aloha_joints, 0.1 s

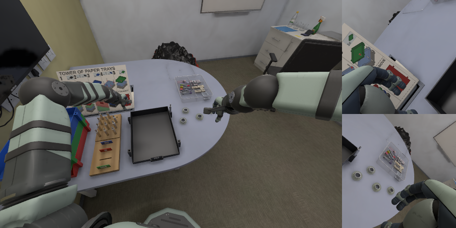R joints 147 19 46 116 46 -3 -5, 503 -98 309, 0 0 -100, 100 10 0, 30, tips 13 18 105, 20 60 105, 5 61 105, -9 34 55. L joints 117 30 10 73 10 -2 -18, 645 396 133, 5 -4 -100, -96 -28 -4, 36, tips 12 -16 104, 20 -64 105, 5 -63 105, -8 -34 55. Torso joints 726. Base. Camera 132 16 707, 65 12 -75, 19 -98 0
[2.033, 0.529, 0.168, 1.273, 0.175, -0.040, -0.316, 0.44, 0.012, -0.016, 0.104, 0.020, -0.064, 0.105, 0.005, -0.063, 0.105, -0.008, -0.034, 0.055, 2.565, 0.340, 0.801, 2.018, 0.798, -0.044, -0.087, 0.37, 0.013, 0.018, 0.105, 0.020, 0.060, 0.105, 0.005, 0.061, 0.105, -0.009, 0.034, 0.055, 0.726, 0.000, 0.000, 0.000]

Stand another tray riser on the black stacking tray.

[2.022, 0.589, 0.123, 1.220, 0.181, -0.073, -0.314, 0.44, 0.012, -0.016, 0.105, 0.020, -0.064, 0.105, 0.005, -0.064, 0.105, -0.008, -0.034, 0.055, 2.565, 0.340, 0.801, 2.018, 0.799, -0.044, -0.087, 0.37, 0.013, 0.018, 0.105, 0.020, 0.060, 0.105, 0.005, 0.061, 0.105, -0.009, 0.034, 0.055, 0.726, 0.000, 0.000, 0.000]
